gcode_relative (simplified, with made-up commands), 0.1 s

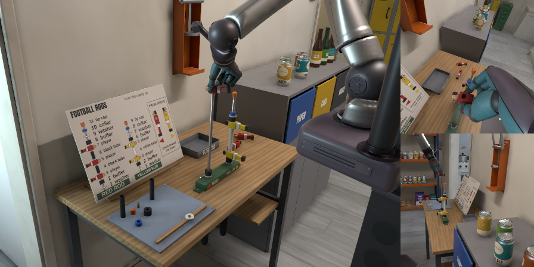R 447 184 346, 41 8 -91, 21 -98 1, 5, tips 15 33 124, 16 61 126, 7 45 63, -10 42 56, -22 42 51. Base. Camera -320 894 652, 69 -60 -41, -64 -77 4

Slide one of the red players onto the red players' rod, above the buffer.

G91 G1 X0.0 Y-0.4 Z-13.0 A0.0 B0.0 C0.0 S0.0
